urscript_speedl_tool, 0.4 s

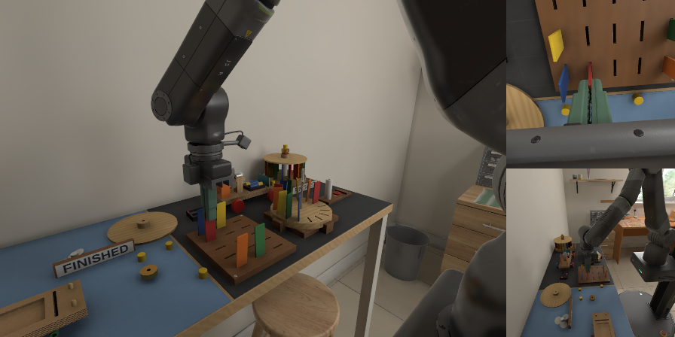R -91 238 485, 1 100 0, 64 0 -77, 2. Base. Camera 1117, 0 28 96, 100 0 0

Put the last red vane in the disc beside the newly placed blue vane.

speedl(in_tool([0.032, 0.014, -0.181, 0.00, 0.00, -0.54]), a=5)
rq_move(255)
set_base([0.000, 0.000, 0.000])
